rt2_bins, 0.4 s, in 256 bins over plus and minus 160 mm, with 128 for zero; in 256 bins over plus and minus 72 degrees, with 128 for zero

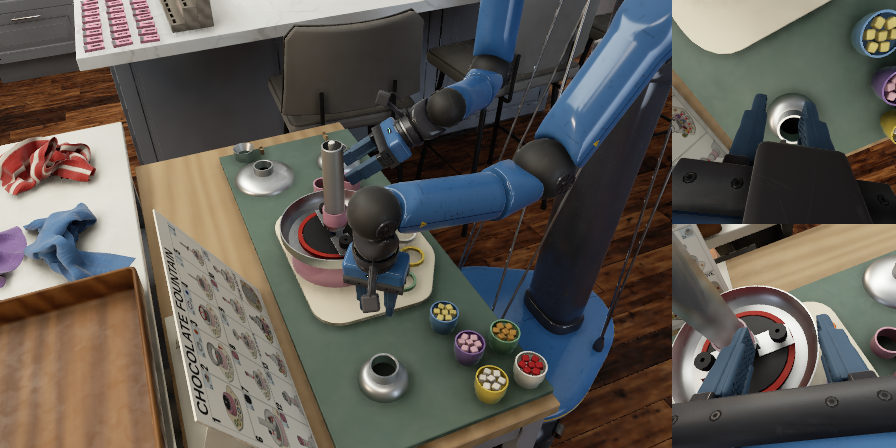R 502 -60 196, 83 -20 -53, -24 -97 0, 60. L 580 252 139, -10 -12 -99, -77 63 0, 33. Base. Camera 845 814 835, -25 -72 -64, -93 36 -3

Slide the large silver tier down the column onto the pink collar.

0 150 42 112 127 125 118 82 128 128 128 128 128 128 165 128 128 128
